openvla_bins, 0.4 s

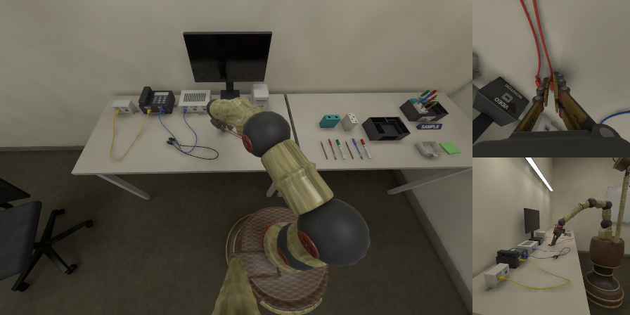R -81 -187 988, 4 12 99, -64 76 -7, 8. Base. Camera 805, 0 -48 -88

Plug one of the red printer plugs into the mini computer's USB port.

127 122 117 126 127 130 0 128 128 128
